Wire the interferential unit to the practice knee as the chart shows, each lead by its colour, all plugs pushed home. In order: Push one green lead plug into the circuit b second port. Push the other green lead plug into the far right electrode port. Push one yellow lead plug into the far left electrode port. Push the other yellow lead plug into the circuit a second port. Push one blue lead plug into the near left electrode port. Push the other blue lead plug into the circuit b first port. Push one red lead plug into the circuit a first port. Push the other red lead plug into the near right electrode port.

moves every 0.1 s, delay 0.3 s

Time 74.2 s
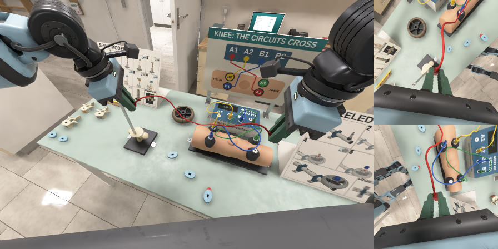C550 R552562292492600505537498593012e627516268 L460568325523596518518514403012e383519269 E495550

R537509497505500513500 L546510533501496489500
R535515497505501513500 L546511533501496490500
R530517499505501513500 L545510533502496490500
R521521501506501514500 L545511534502496490500
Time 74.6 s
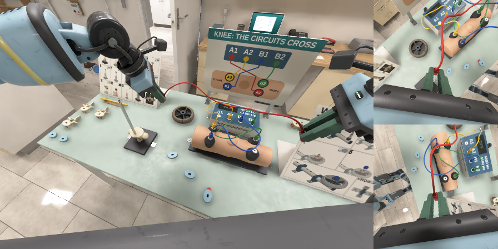C550 R569561291472595513538498592012e642529244 L480571339537591520526511404012e396524280 E495550

R511523503506501514500 L545512533501496489500
R500525506506501513500 L545516532501496489500
R491527508506500513500e497512484 L543522530501496490500
R482529511506500514500 L539530526502496491500
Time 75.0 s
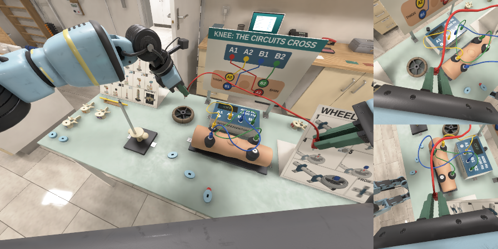C550 R580569291454586521540499592012e646542220 L500576353549584524533507406012e412531289 E495550

R476530513506501514500 L535537522502497492500
R473532512505501514500 L531541518502497492500
R475532511505501512500 L527544515501497493500
R484526507503501508500 L517538510501498496500
